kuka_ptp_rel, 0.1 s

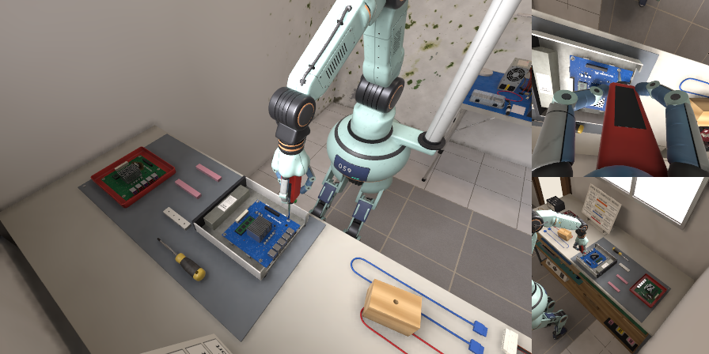R joints 6 14 105 4 53 -83, 444 -35 158, 1 4 -100, 25 97 4, 42, tips 0 -25 145, 27 17 146, -24 16 145. Torso joints 261. Base. Camera 848 213 703, -54 -44 -72, -61 79 -3

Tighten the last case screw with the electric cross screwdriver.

PTP_REL {A1 -0.02, A2 0.13, A3 -0.02, A4 0.01, A5 -0.11, A6 0.01}
GRIP(27.3)
